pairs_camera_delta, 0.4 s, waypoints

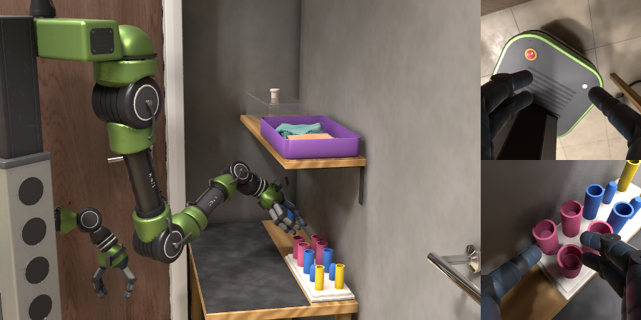R 168 190 1817, 68 70 -22, -48 20 -85, 39, tips 0 -28 145, 12 27 147, -12 28 147. L -374 397 1855, 0 97 24, 98 5 -18, 56, tips 0 37 145, 12 -36 147, -12 -36 146. Base. Camera 1480, 0 -97 -24

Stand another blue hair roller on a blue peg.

R: position x=+2 y=-46 z=+149 rotation rx=+2.4 ry=-13.3 rz=+0.1 grip=+1 thumb thumb_x=+0 thumb_y=+0 thumb_z=+0 index index_x=+0 index_y=+0 index_z=+0 middle middle_x=+0 middle_y=+0 middle_z=+0 | L: position x=+0 y=+0 z=+0 rotation rx=+0.0 ry=+0.0 rz=-0.1 index index_x=+0 index_y=-1 index_z=+0 middle middle_x=+0 middle_y=+0 middle_z=+0 | base forward=+0 left=+0 turn_left=+0.0
